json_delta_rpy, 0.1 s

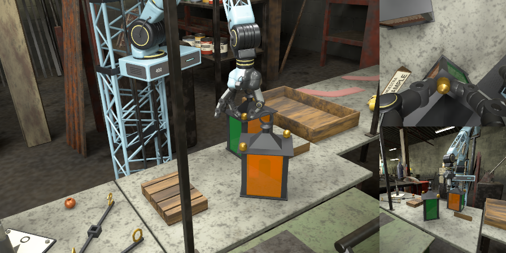R 649 -79 975, 0 0 -100, -95 -30 0, 17, tips 0 -20 175, 30 95 176, 0 20 177, -30 95 176. Base. Camera 1318 -1059 1486, -63 65 -42, 74 67 -6

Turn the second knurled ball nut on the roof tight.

{"arm": {"grip": 0.01}}
